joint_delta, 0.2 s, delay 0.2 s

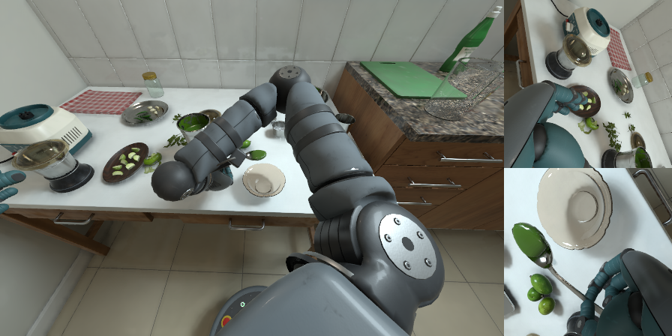R joints 106 33 -110 127 -110 112 116, 410 -220 870, 76 -61 -21, -38 -16 -91, 0, tips 19 40 105, 19 52 106, 6 45 63, -10 43 56, -22 42 51. L joints 51 53 -17 137 -118 79 -48, 441 100 1033, 40 -89 -23, -81 -46 36, 96, tips 15 12 123, 21 -106 124, 4 -106 125, -13 -107 122, -28 -104 102. Torso joints 574. Camera 111 -53 1213, 48 -45 -76, -68 -73 0

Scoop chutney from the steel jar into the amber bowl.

R558568485552566406543500t502514491i503487492m500500500r500499500l501499501 L506499499498503503500500 T498
